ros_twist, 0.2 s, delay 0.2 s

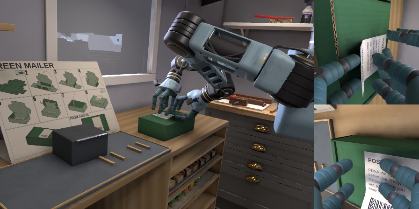R 563 8 976, 3 50 -87, -3 -87 -50, 33, tips 19 -25 131, 19 24 131, -19 24 131, -19 -25 131. L 485 -7 981, 78 -3 -63, 62 -3 78, 15, tips 19 15 131, 19 -16 130, -19 -15 131, -19 15 131. Base. Camera 6 844 1226, 55 -80 -22, -81 -58 8

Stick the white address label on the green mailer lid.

right_twist: {linear: {x: 0.000, y: 0.000, z: 0.000}, angular: {x: 0.00, y: 0.00, z: 0.00}}
right_gripper: {position: 0.048}
right_thumb: {thumb_x: 0.000, thumb_y: 0.000, thumb_z: 0.000}
right_index: {index_x: 0.000, index_y: 0.005, index_z: 0.000}
right_middle: {middle_x: 0.000, middle_y: 0.005, middle_z: 0.000}
right_ring: {ring_x: 0.000, ring_y: 0.000, ring_z: 0.000}
left_twist: {linear: {x: -0.022, y: -0.001, z: 0.002}, angular: {x: -0.01, y: 0.02, z: 0.00}}
left_gripper: {position: 0.014}
left_thumb: {thumb_x: 0.000, thumb_y: 0.000, thumb_z: 0.000}
left_index: {index_x: 0.000, index_y: 0.000, index_z: 0.000}
left_middle: {middle_x: 0.000, middle_y: 0.000, middle_z: 0.000}
left_ring: {ring_x: 0.000, ring_y: 0.000, ring_z: 0.000}
cmd_vel: {linear: {x: 0.000, y: 0.000}, angular: {z: 0.00}}
